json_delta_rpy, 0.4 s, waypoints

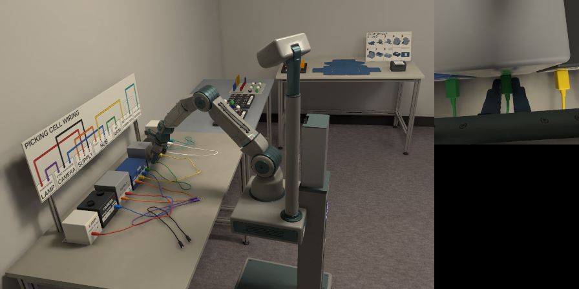R 705 -120 49, 43 3 -90, 10 -100 1, 15. Base. Camera -282 1405 980, 34 -83 -44, -94 -34 -8

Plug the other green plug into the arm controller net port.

{"arm": {"position": {"x": -1.9, "y": -0.7, "z": 0.0}, "rotation": {"roll": 0.0, "pitch": -0.4, "yaw": 0.2}, "grip": 0.23}, "base": {"forward": -0.1, "left": -0.1, "turn_left": 0.0}}
